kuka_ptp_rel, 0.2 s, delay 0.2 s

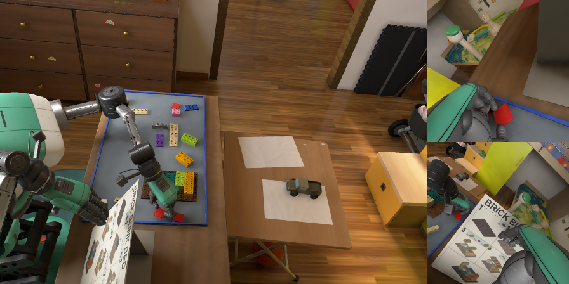R joints 159 63 -68 119 -75 111 -120, 423 -206 1032, 0 0 -100, 100 0 0, 96, tips 15 -12 123, 21 106 124, 4 106 125, -13 107 122, -28 104 102. L joints 124 27 -83 97 77 -68 34, 617 -46 801, -1 0 -100, -77 63 1, 16, tips 18 -25 107, 17 -66 108, 6 -45 62, -10 -42 56, -22 -41 51. Torso joints 28. Base. Camera 648 -717 1821, 10 70 -71, 99 -3 11

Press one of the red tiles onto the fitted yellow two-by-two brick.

L: PTP_REL {A1 0.46, A2 0.71, A3 1.18, A4 -2.00, A5 1.75, A6 -0.80, A7 -3.07}
L: GRIP(0.8)
